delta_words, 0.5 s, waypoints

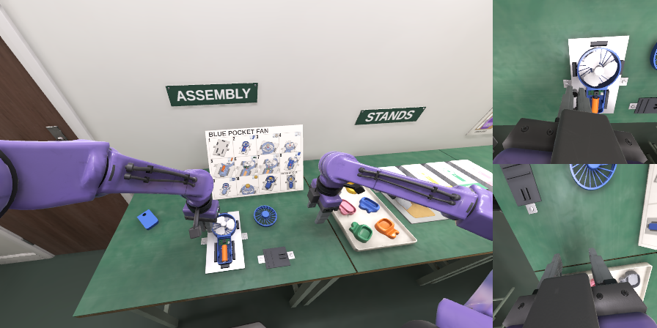R 240 494 327, 0 100 0, -12 0 99, 53. L -133 518 287, -1 100 0, 99 1 -11, 10. Base. Camera 596, 0 64 76, 100 0 0

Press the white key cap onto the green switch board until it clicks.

R right 0 tipaway 0 L right 56 down 24 near 24 tipaway 0 close 10 B500500500
